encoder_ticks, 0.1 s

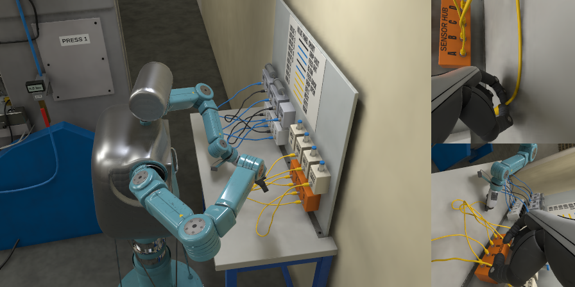R joints 121 67 -101 124 106 -50 -43, 448 -187 260, 47 0 -88, 0 100 0, 12, tips 17 28 106, 18 66 107, 6 43 74. L joints 79 40 -110 120 8 -74 51, 483 172 3, 39 46 -80, -77 64 -1, 0, tips 17 -39 106, 22 -51 108, 7 -45 63. Torso joints 317. Base. Camera 157 -1201 1245, 10 79 -61, 99 -14 -2
3427,2811,901,3459,3254,1484,1554,12,17,28,106,18,66,107,6,43,74,2948,2508,798,3411,2141,1201,2627,0,17,-39,106,22,-51,108,7,-45,63,317,0,0,2048

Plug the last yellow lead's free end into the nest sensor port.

3428,2811,902,3459,3254,1484,1554,12,18,28,106,18,66,107,6,43,74,2948,2508,796,3409,2143,1201,2625,0,18,-42,105,19,-49,107,7,-44,65,317,0,0,2048
